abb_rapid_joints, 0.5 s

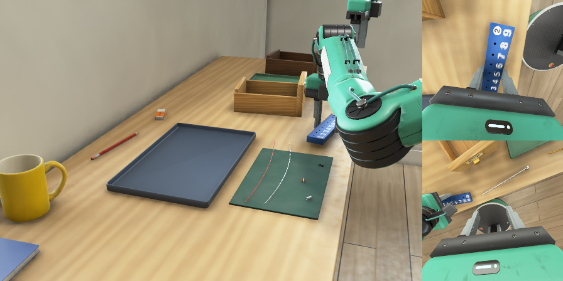R joints 101 42 -95 113 -82 88 -104, 524 -161 990, 1 1 -100, -10 -99 -1, 60. L joints 60 19 -68 98 63 -103 155, 546 25 826, -1 0 -100, -99 11 1, 40. Torso joints 588. Camera 349 1086 1233, 40 -83 -39, -90 -43 -1
T_ROB_R: MoveAbsJ [100.7,42.2,-94.9,113.1,-82.3,88.4,-103.6], vmax, fine, tool0;
T_ROB_R: g_MoveTo 60.4;
T_ROB_L: MoveAbsJ [59.6,18.9,-68.5,98.2,62.7,-103.2,154.6], vmax, fine, tool0;
T_ROB_L: g_MoveTo 39.8;
Set_torso [587.9];

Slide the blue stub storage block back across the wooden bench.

T_ROB_R: MoveAbsJ [100.8,42.2,-94.9,113.1,-82.2,88.5,-103.6], vmax, fine, tool0;
T_ROB_L: MoveAbsJ [62.4,25.5,-65.1,100.7,67.3,-105.3,152.2], vmax, fine, tool0;
T_ROB_L: g_MoveTo 29.6;
